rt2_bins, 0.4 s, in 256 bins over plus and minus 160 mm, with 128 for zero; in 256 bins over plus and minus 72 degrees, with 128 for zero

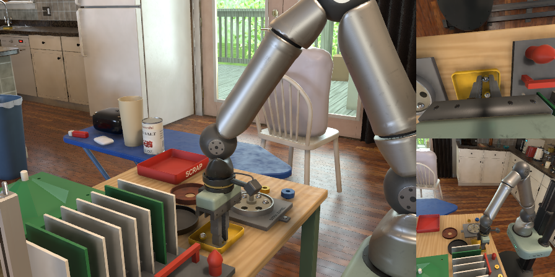R 402 117 25, 0 0 -100, -1 100 0, 15. Base. Camera -58 817 533, 54 -78 -32, -83 -56 -2

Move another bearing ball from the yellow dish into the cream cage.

0 127 91 156 128 128 114 228 128 128 128
